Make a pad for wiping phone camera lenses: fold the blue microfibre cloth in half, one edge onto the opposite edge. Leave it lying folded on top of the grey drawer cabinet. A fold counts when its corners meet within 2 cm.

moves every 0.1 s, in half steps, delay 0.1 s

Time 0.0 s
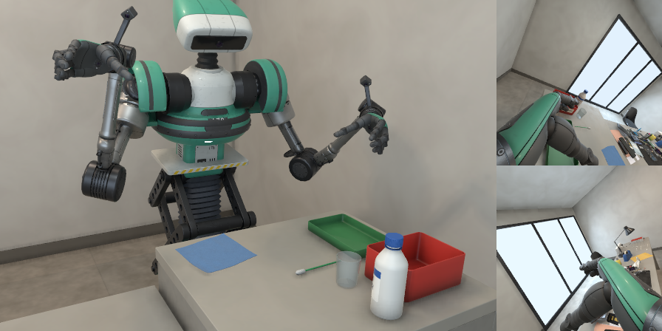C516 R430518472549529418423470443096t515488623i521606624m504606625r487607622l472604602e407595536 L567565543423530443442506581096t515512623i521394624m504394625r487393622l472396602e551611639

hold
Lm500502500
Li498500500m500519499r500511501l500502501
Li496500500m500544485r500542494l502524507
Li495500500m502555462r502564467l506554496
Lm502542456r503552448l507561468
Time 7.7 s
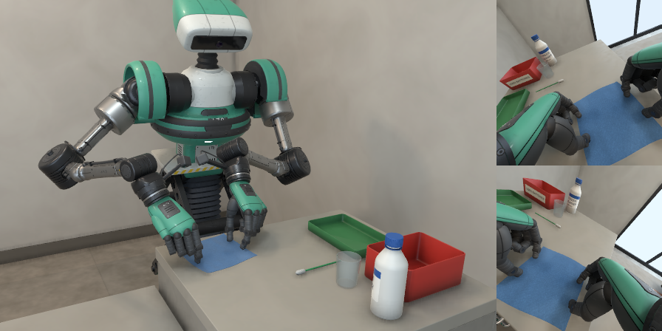C516 R469620485520597516563500422020t515522624i515571625m506544574r490540566l478539559e378589546 L492619502479597484437499578020t515477624i515429626m506457574r490460566l479461560e534601595

L500510500i500507499
Ri500494500 L500512500i500508499
Rt500504500i500493499 Lt499496500
R497510503t500503500 Lt499496500i500505500
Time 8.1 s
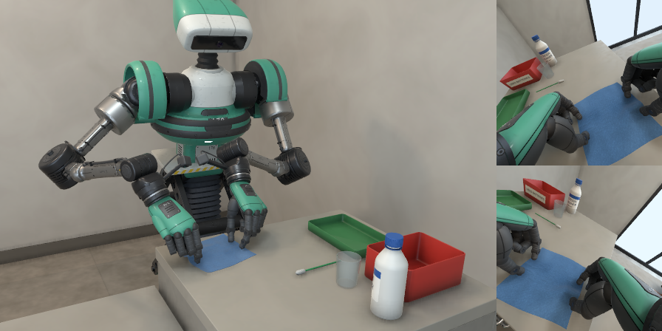C516 R470620484520597516563500422014t515527624i515568626m506543574r490540566l478539559e378589546 L492619502479596483437500578013t516473624i515434625m506457574r490460566l479461560e534601596

R497510503t500503500i500494500 L497510501i500504500
R497510503t500503500i500496500 Lt499496500i500504500
Rt500503500i501496500 L499510502t500496500i501505500
Rt500503500i501494500 Lt500495500i501504500
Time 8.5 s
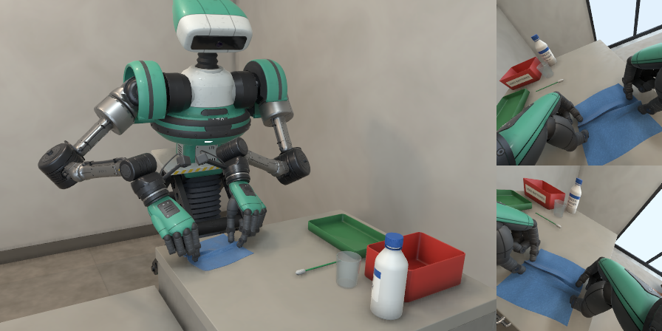C516 R469620485520597516563500422008t515530624i515562626m506543574r490540566l478539559e377589546 L492619503479596484437499578007t515470625i515439625m506457574r490460566l479461560e534601596

R497510503t500504500 L500510500t499495500i500504500
Ri500495500 L500510500t499495500i500504500
Rt499504500i500494500 Lt499494499i500504500
R499510502t499504500 L500510500t499493499i500505500
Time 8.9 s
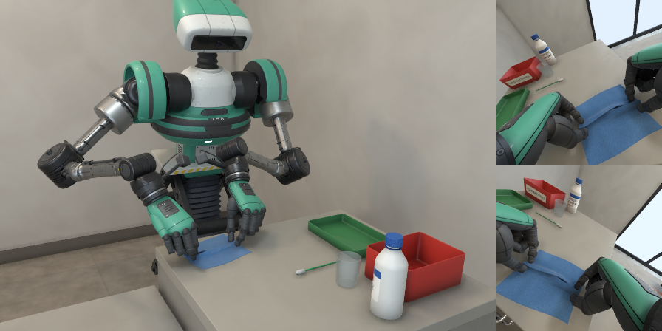C516 R469620485520597516563500422002t515533624i516556626m506543574r490540566l478539559e377589546 L491619503479596484437499578001t516466625i516444626m506457574r490460566l479461560e534601596

Rt500505500i501494499 Li500505500
R497510501t500505500i501494499 Lt499495500i501505500
Rt500505500i501495499 L498510499t499496500i501506498
R500510500t500506500 Lt499495500i501506498
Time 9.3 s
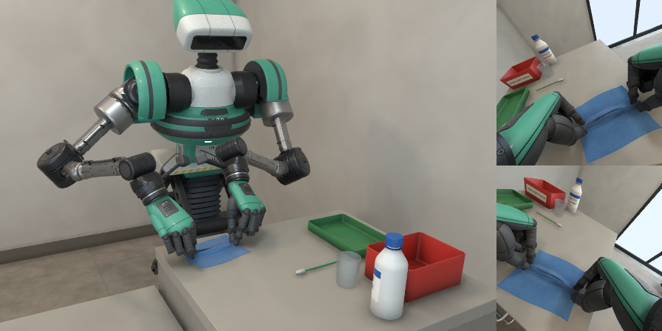C516 R468620486520597517563501422000t516537625i517552626m506543574r490540566l478539559e377589546 L491619503479596484437499578000t516461625i516447626m506457574r490460566l479461560e534602596

Rt499503499i500497499 L500510500t500496499
Rt500508497i501492497m500500499r500500499l501500499 Lt501492497i502510497m500500497r500500498l500500498
R500510500t500511496i502488496m500500497r500500497l501500497 L501508498t501491496i502512496r500500497
R500508500 Li502512496m500500497l501500497
Rm500500497r500500497 L501504498t500491497m500500497r500500497
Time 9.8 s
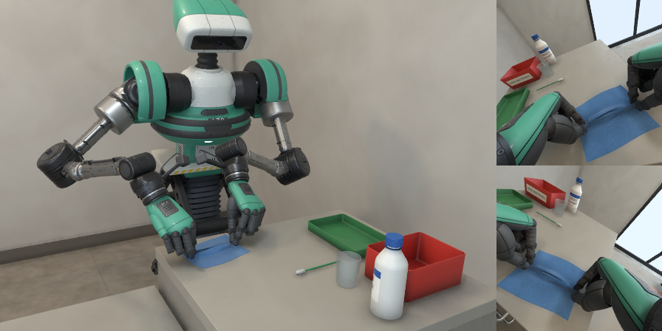C516 R468620486519597517563501422000t516537625i517552626m506544573r490540565l479539558e377588547 L491619504479597484437499578000t516460625i517447626m506456572r490460564l479461558e534602596

R500506500m500500497r500500497l501500498 Lm500500497r500500497l501499497
Rm500500497l501501498 Lm500500497
Rm500500497r500500497l500500498 Lm500500497r500500497l500500498
Rm500500497r500500497l500500498 Lm500500497l500500498
